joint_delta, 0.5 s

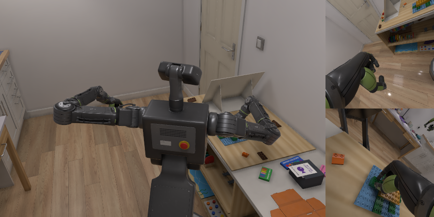R joints 45 47 -42 80 96 -102 -97, 427 -285 63, 1 -1 -100, -51 86 -1, 3, tips 15 34 125, 16 60 126, 7 44 73, -10 41 65, -22 39 59. L joints 62 125 -67 129 116 -44 -24, 279 423 231, 1 0 -100, -92 39 -1, 18, tips 17 -24 106, 17 -70 108, 7 -44 74, -10 -40 66, -21 -39 59. Torso joints 391. Base. Camera -1010 -209 1118, 82 22 -52, 23 -97 -5

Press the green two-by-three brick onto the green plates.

R495495498488496505489499t500501500i500500500m500500501r500499500l500500500 L500500500500500500500501t500500501i500500500m500500500r500500500l500500500 B500500500
